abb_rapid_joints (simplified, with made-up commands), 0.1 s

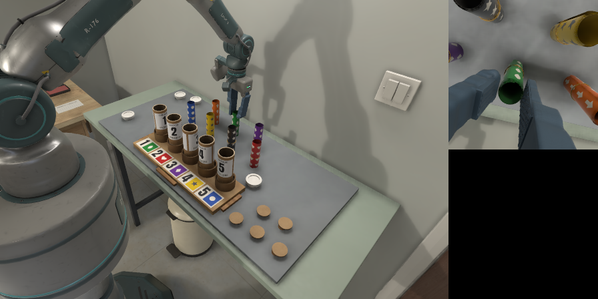R joints -20 53 83 0 44 2, 630 218 113, -1 0 -100, -31 95 0, 28. Torso joints 326. Base. Camera 191 -571 667, 35 69 -63, 90 -43 3
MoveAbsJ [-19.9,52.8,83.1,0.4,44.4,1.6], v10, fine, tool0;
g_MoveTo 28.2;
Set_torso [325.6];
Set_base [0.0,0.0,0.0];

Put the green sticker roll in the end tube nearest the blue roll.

MoveAbsJ [-19.9,51.7,83.5,0.3,45.1,1.7], v50, fine, tool0;
g_MoveTo 25.8;
Set_base [-0.1,0.2,0.0];
